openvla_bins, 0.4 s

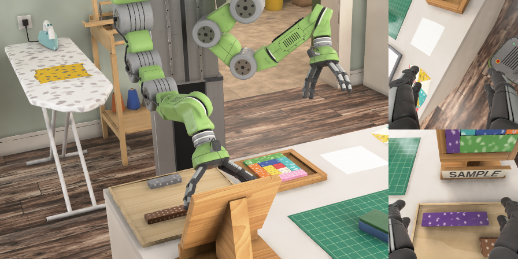R 73 178 1619, 29 92 -26, -93 20 -32, 126, tips 18 -93 134, 18 92 134, -18 93 134, -18 -93 134. L 441 -126 2114, 7 99 -10, -71 12 69, 126, tips 18 74 147, 18 -74 147, -18 -74 147, -18 74 147. Base. Camera 857, -6 -92 -39

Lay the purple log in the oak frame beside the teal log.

127 130 127 128 128 128 255 128 128 128 128 128 128 128 128 128 128 128 128 128 128 128 128 128 128 255 128 128 128 128 128 128 128 128 128 128 128 128 128 128 128
